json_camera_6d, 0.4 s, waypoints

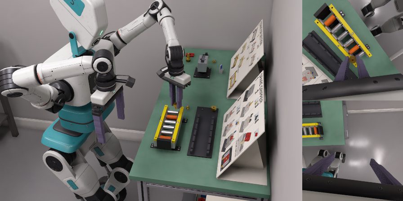R -136 92 1305, 4 82 57, -40 54 -74, 128. L 114 16 1709, 5 82 58, -72 -37 58, 24. Base. Camera 1956, -5 -82 -57
{"right": {"position": [-0.136, 0.092, 1.305], "rotation": [0.915, 0.194, -0.353, -0.400, 0.535, -0.744], "gripper": 0.128}, "left": {"position": [0.114, 0.016, 1.709], "rotation": [-0.692, 0.443, -0.570, -0.720, -0.373, 0.585], "gripper": 0.024}, "base": [0.000, 0.000, 0.000]}

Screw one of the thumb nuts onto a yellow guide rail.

{"right": {"position": [-0.136, 0.092, 1.305], "rotation": [0.915, 0.194, -0.353, -0.400, 0.536, -0.743], "gripper": 0.128}, "left": {"position": [0.049, 0.051, 1.675], "rotation": [-0.453, 0.527, -0.719, -0.891, -0.229, 0.393], "gripper": 0.000}, "base": [0.000, 0.000, 0.000]}
